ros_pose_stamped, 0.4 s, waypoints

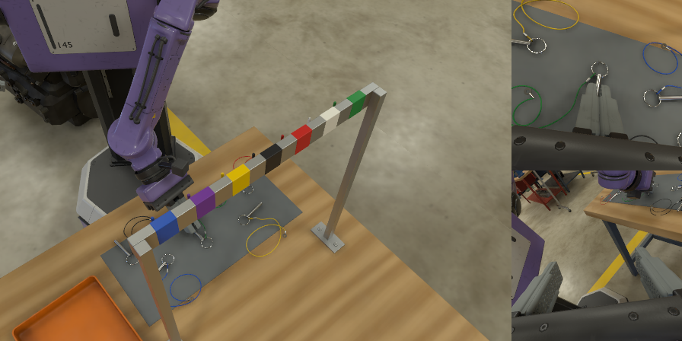R 360 -155 176, -4 92 -39, 95 -9 -29, 94. L 560 207 18, 52 45 -72, 66 -75 1, 4. Camera 1019 254 817, -59 10 -80, 11 99 4
right_pose: {position: {x: 0.3599, y: -0.1547, z: 0.1758}, orientation: {x: -0.666, y: -0.501, z: -0.315, w: 0.454}}
right_gripper: {position: 0.0940}
left_pose: {position: {x: 0.5600, y: 0.2073, z: 0.0184}, orientation: {x: -0.869, y: -0.327, z: -0.349, w: 0.129}}
left_gripper: {position: 0.0044}

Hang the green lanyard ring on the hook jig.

right_pose: {position: {x: 0.3605, y: -0.1543, z: 0.1758}, orientation: {x: -0.666, y: -0.501, z: -0.314, w: 0.454}}
left_pose: {position: {x: 0.5609, y: 0.2088, z: 0.0554}, orientation: {x: -0.871, y: -0.322, z: -0.349, w: 0.128}}
left_gripper: {position: 0.0001}
